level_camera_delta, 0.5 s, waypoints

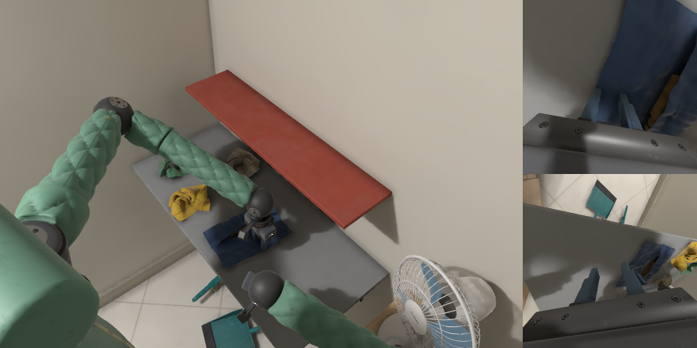R 3 1048 555, -5 87 48, -90 -25 36, 40. L -3 1148 776, 0 100 -1, -62 0 79, 32. Base. Camera 1164, 0 72 69, 100 0 0

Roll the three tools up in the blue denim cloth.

R500500500 L500503500500500500497 B500500500
